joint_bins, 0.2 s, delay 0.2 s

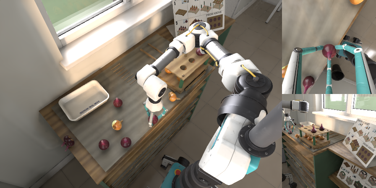R joints 82 46 -95 124 -103 84 92, 348 -106 39, 0 0 -100, -98 22 0, 48, tips 0 -29 199, 26 15 199, -27 16 199. Torso joints 363. Base. Camera 136 308 969, 32 -46 -83, -83 -56 -1

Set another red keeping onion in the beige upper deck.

139 132 137 132 144 137 127 48 128 128 128 128 128 128 128 128 128 128 128 128 128
